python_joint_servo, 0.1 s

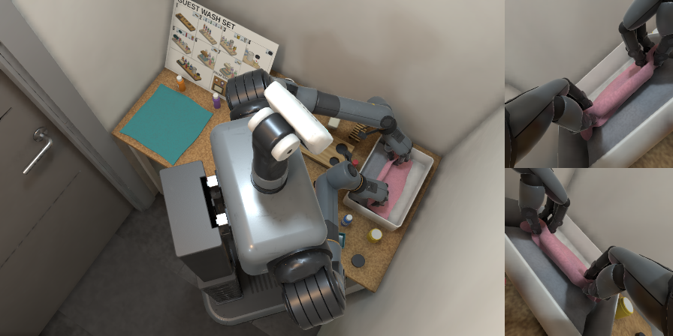R joints 16 -1 -69 64 -33 -81 108, 460 51 54, 16 -9 -98, 87 -45 19, 1, tips 12 38 124, 24 54 126, 6 57 127, -13 49 121. L joints 19 29 -30 73 73 -42 -54, 577 160 52, 10 -15 -98, -56 81 -18, 1, tips 18 -39 123, 24 -58 125, 6 -57 126, -13 -50 121. Torso joints 854. Base. Camera -50 -247 1408, 9 35 -93, 97 -26 0
right.servo_j([0.288, -0.019, -1.206, 1.113, -0.573, -1.412, 1.884])
right.gripper.move(0.001)
right.move_thumb(0.012, 0.038, 0.124)
right.move_index(0.024, 0.054, 0.126)
right.move_middle(0.006, 0.057, 0.127)
right.move_ring(-0.013, 0.049, 0.121)
left.servo_j([0.328, 0.501, -0.530, 1.268, 1.278, -0.727, -0.951])
left.gripper.move(0.001)
left.move_thumb(0.018, -0.039, 0.123)
left.move_index(0.024, -0.058, 0.125)
left.move_middle(0.006, -0.057, 0.126)
left.move_ring(-0.013, -0.050, 0.121)
torso.move(0.854)
base.move(0.000, 0.000, 0.000)

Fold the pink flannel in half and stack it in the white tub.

right.servo_j([0.287, -0.019, -1.206, 1.114, -0.572, -1.412, 1.883])
right.gripper.move(0.007)
right.move_thumb(0.017, 0.028, 0.123)
right.move_index(0.025, 0.065, 0.125)
right.move_middle(0.006, 0.067, 0.125)
right.move_ring(-0.015, 0.066, 0.122)
left.gripper.move(0.009)
left.move_thumb(0.017, -0.028, 0.123)
left.move_index(0.025, -0.067, 0.125)
left.move_middle(0.006, -0.068, 0.125)
left.move_ring(-0.014, -0.066, 0.122)
